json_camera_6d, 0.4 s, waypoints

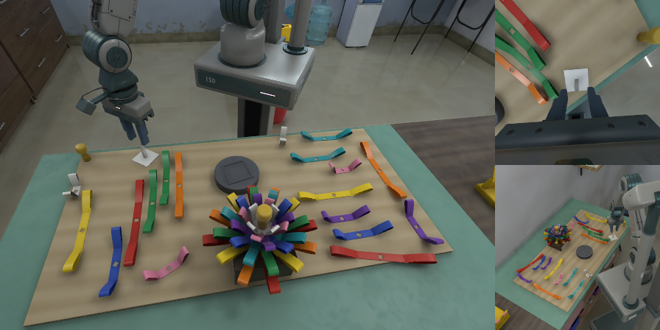R -284 -72 675, -4 68 73, -90 -35 27, 33. Base. Camera 545, 4 -67 -74
{"arm": {"position": [-0.284, -0.072, 0.675], "rotation": [-0.437, 0.648, -0.623, -0.898, -0.346, 0.271], "gripper": 0.033}, "base": [0.000, 0.000, 0.000]}

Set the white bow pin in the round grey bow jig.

{"arm": {"position": [-0.284, -0.041, 0.709], "rotation": [-0.433, 0.655, -0.620, -0.901, -0.343, 0.266], "gripper": 0.033}, "base": [0.000, 0.000, 0.000]}
